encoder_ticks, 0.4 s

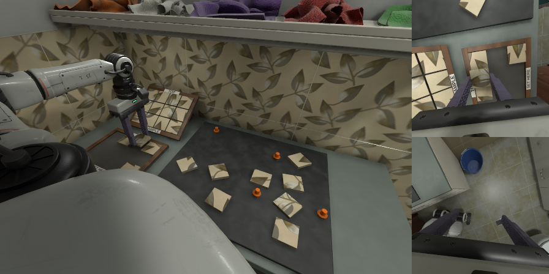R joints 136 61 -119 102 -67 98 -142, 419 -336 220, 0 0 -100, 0 -100 0, 128. L joints 87 113 -90 92 -89 88 -82, 216 662 52, 0 0 -100, -87 -49 0, 55. Torso joints 313. Base. Head 56 38. Camera 118 72 475, 44 65 -62, 83 -56 0
3591,2739,699,3212,1286,3159,430,128,3039,3339,1026,3094,1038,3045,1115,55,313,0,0,2048,2686,2480

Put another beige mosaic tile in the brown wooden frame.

3590,2739,699,3213,1286,3158,431,128,3037,3343,1015,3083,1036,3033,1107,47,314,0,0,2048,2685,2480
